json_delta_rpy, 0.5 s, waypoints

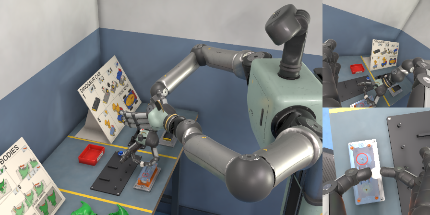R 519 -194 70, 26 47 -85, 90 -42 5, 12, tips 0 -16 128, 23 79 144, 0 13 130, -23 87 142. L 515 -35 445, 57 -82 -7, -76 -56 33, 126, tips 0 76 145, 23 -74 147, 0 -74 147, -23 -74 147. Camera 527 1134 1118, -5 -86 -50, -100 5 2

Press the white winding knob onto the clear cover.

{"right": {"position": {"x": -11.4, "y": 40.6, "z": -3.9}, "rotation": {"roll": 0.5, "pitch": -0.1, "yaw": 4.5}, "grip": 0.00, "thumb": {"thumb_x": 0.0, "thumb_y": 7.6, "thumb_z": -3.8}, "index": {"index_x": 0.0, "index_y": -0.4, "index_z": 0.2}, "middle": {"middle_x": 0.0, "middle_y": -11.2, "middle_z": -5.8}, "ring": {"ring_x": 0.0, "ring_y": 2.9, "ring_z": -1.7}}, "left": {"position": {"x": -0.6, "y": 0.3, "z": -0.3}}}
